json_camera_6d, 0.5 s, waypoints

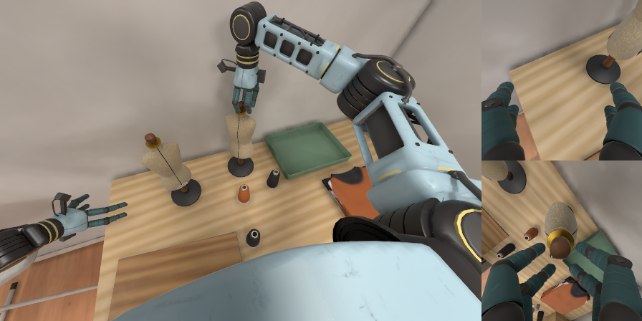R 19 -188 549, 0 57 82, 36 -76 54, 41, tips 18 -30 130, 19 27 131, -19 19 131, -19 -17 131. L -469 155 552, 14 -16 98, 98 16 -12, 112, tips 19 73 127, 19 -73 127, -19 -73 127, -19 73 127. Base. Head -19 55. Camera 729, 0 -57 -82
{"right": {"position": [0.019, -0.188, 0.549], "rotation": [-0.933, -0.292, 0.208, 0.359, -0.765, 0.535], "gripper": 0.041, "thumb": [0.018, -0.030, 0.130], "index": [0.019, 0.027, 0.131], "middle": [-0.019, 0.019, 0.131], "ring": [-0.019, -0.017, 0.131]}, "left": {"position": [-0.469, 0.155, 0.552], "rotation": [0.141, -0.973, -0.184, 0.980, 0.164, -0.116], "gripper": 0.112, "thumb": [0.019, 0.073, 0.127], "index": [0.019, -0.073, 0.127], "middle": [-0.019, -0.073, 0.127], "ring": [-0.019, 0.073, 0.127]}, "base": [0.000, 0.000, 0.000], "head": [-0.326, 0.959]}

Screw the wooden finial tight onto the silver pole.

{"right": {"position": [0.020, -0.205, 0.521], "rotation": [-0.933, -0.293, 0.208, 0.359, -0.765, 0.535], "gripper": 0.042, "thumb": [0.018, -0.029, 0.131], "index": [0.019, 0.028, 0.131], "middle": [-0.019, 0.029, 0.131], "ring": [-0.019, -0.029, 0.131]}, "left": {"position": [-0.469, 0.155, 0.551], "rotation": [0.141, -0.973, -0.185, 0.980, 0.164, -0.116], "gripper": 0.112, "thumb": [0.019, 0.074, 0.126], "index": [0.019, -0.073, 0.127], "middle": [-0.019, -0.073, 0.127], "ring": [-0.019, 0.074, 0.126]}, "base": [0.000, 0.000, 0.000], "head": [-0.326, 0.959]}
